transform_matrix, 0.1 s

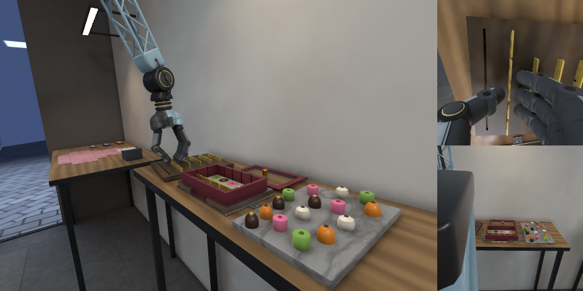R 624 11 54, 8 -2 -100, 96 -26 8, 15, tips 0 -20 175, 30 18 178, 0 18 178, -30 18 178. Camera 221 -690 232, 66 73 -18, 73 -68 -6
matrix: 0.262 0.962 0.077 0.624 0.965 -0.261 -0.023 0.011 -0.002 0.080 -0.997 0.054; gripper: 0.015; thumb: 0.000 -0.020 0.175; index: 0.030 0.018 0.178; middle: 0.000 0.018 0.178; ring: -0.030 0.018 0.178

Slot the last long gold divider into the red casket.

matrix: 0.263 0.962 0.078 0.623 0.965 -0.262 -0.024 0.006 -0.003 0.082 -0.997 0.045; gripper: 0.011; thumb: 0.000 -0.017 0.175; index: 0.030 0.015 0.178; middle: 0.000 0.015 0.178; ring: -0.030 0.015 0.178
